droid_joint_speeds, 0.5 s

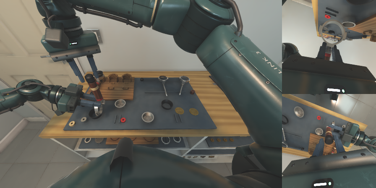R joints 113 -8 -82 70 -72 101 -123, 397 122 282, 3 1 -100, -41 91 0, 34. L joints 84 70 -95 114 -34 46 103, 401 132 150, 0 -90 -43, 100 0 1, 20. Torso joints 386. Base. Camera 111 -12 457, 71 -10 -70, -14 -99 0

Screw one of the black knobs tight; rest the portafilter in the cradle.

[-0.07, -0.01, 0.09, 0.00, -0.09, 0.06, -1.10, 0.98, 0.00, 0.00, 0.00, 0.00, 0.00, 0.00, 0.00, 1.00, 0.000, 0.000, 0.000, 0.000]
